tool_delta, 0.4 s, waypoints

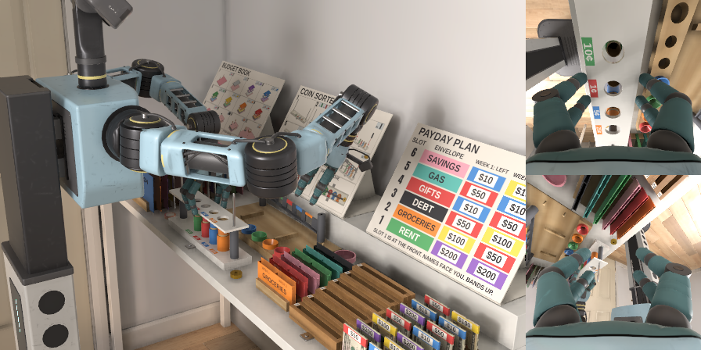R 109 536 1416, -40 90 14, -32 0 -95, 59, tips 19 -38 131, 19 38 131, -19 38 131, -19 -38 131. L -149 678 1670, 0 100 0, 85 0 52, 67, tips 19 41 131, 19 -42 131, -19 -42 131, -19 41 131. Base. Camera 788, 0 34 94, 100 0 0

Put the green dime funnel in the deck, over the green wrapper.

R500500500t500500500i500500500m500500500r500500500 L499501491500500500502t500500500i500501500m500501500r500500500 B500500500
